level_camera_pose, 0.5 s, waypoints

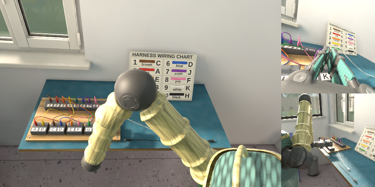R -67 833 648, 28 0 96, 96 0 -28, 11. Base. Camera 931, 7 69 72, 100 -10 0
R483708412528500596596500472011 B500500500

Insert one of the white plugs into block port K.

R484711412528500596596500472000
